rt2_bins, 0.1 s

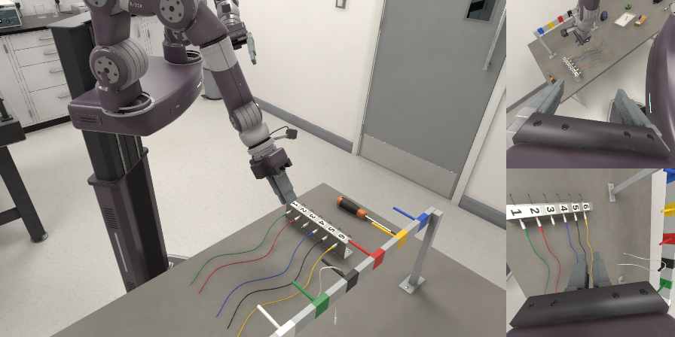R 481 -249 197, 52 -23 -82, 65 -52 56, 13. L 267 97 406, 31 -70 -64, -94 -15 -30, 94. Base. Camera 556 -948 752, -19 81 -56, 98 22 -1

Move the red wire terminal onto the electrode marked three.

0 121 144 120 128 129 127 219 128 128 128 128 128 128 0 128 128 128
